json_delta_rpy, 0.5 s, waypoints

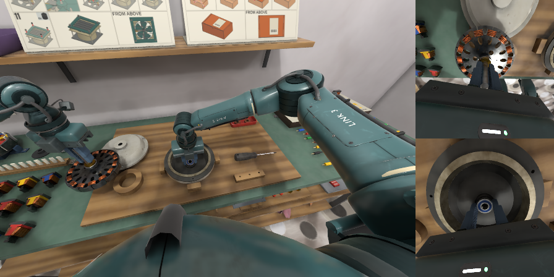R 465 -21 45, 9 0 -100, 0 -100 0, 33. L 448 294 175, 0 0 -100, -21 -98 0, 14. Base. Camera 110 -17 516, 70 -16 -70, -22 -98 0

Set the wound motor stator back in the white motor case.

{"right": {"position": {"x": 0.8, "y": 0.1, "z": -2.7}, "rotation": {"roll": 0.2, "pitch": 5.3, "yaw": 0.0}, "grip": 0.21}, "left": {"position": {"x": -0.7, "y": -0.4, "z": 3.9}, "rotation": {"roll": 0.0, "pitch": -0.1, "yaw": 0.0}, "grip": 0.00}, "base": {"forward": -0.1, "left": 0.0, "turn_left": 0.0}}
